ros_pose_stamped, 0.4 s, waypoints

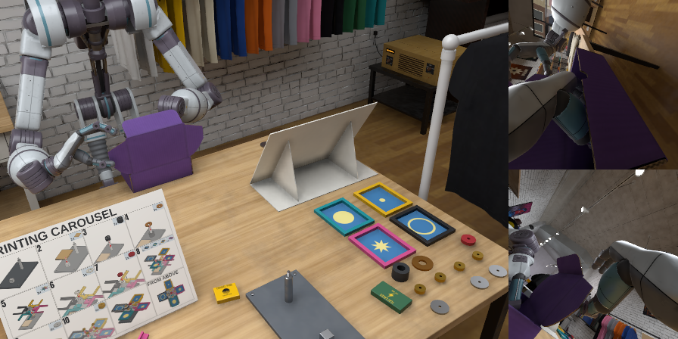R 703 -177 200, 44 88 -21, -13 29 95, 87, tips 21 5 154, 30 112 155, 5 112 155. L 651 -7 24, 63 -1 -78, -5 100 -5, 86, tips 21 -5 153, 30 -111 154, 6 -111 155. Base. Camera 2092 -443 907, -74 42 -52, 52 85 -4
right_pose: {position: {x: 0.7029, y: -0.1774, z: 0.1998}, orientation: {x: 0.084, y: 0.772, z: 0.591, w: 0.218}}
right_gripper: {position: 0.0868}
right_thumb: {thumb_x: 0.0211, thumb_y: 0.0047, thumb_z: 0.1536}
right_index: {index_x: 0.0300, index_y: 0.1119, index_z: 0.1548}
right_middle: {middle_x: 0.0055, middle_y: 0.1118, middle_z: 0.1549}
left_pose: {position: {x: 0.6507, y: -0.0068, z: 0.0236}, orientation: {x: -0.032, y: 0.943, z: -0.014, w: 0.332}}
left_gripper: {position: 0.0855}
left_thumb: {thumb_x: 0.0214, thumb_y: -0.0047, thumb_z: 0.1530}
left_index: {index_x: 0.0298, index_y: -0.1107, index_z: 0.1543}
left_middle: {middle_x: 0.0057, middle_y: -0.1105, middle_z: 0.1545}
base: {forward: 0.0000, left: 0.0000, turn_left: 0.000}

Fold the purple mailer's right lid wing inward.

right_pose: {position: {x: 0.6543, y: -0.1602, z: 0.2001}, orientation: {x: 0.087, y: 0.771, z: 0.592, w: 0.218}}
right_gripper: {position: 0.0996}
right_thumb: {thumb_x: 0.0221, thumb_y: -0.0034, thumb_z: 0.1534}
right_index: {index_x: 0.0300, index_y: 0.1186, index_z: 0.1548}
right_middle: {middle_x: 0.0054, middle_y: 0.1191, middle_z: 0.1549}
left_pose: {position: {x: 0.6498, y: -0.0060, z: 0.0067}, orientation: {x: -0.027, y: 0.946, z: -0.009, w: 0.322}}
left_gripper: {position: 0.0705}
left_thumb: {thumb_x: 0.0325, thumb_y: -0.0101, thumb_z: 0.1543}
left_index: {index_x: 0.0349, index_y: -0.1069, index_z: 0.1556}
left_middle: {middle_x: 0.0058, middle_y: -0.1099, middle_z: 0.1546}
base: {forward: -0.0001, left: 0.0001, turn_left: 0.000}
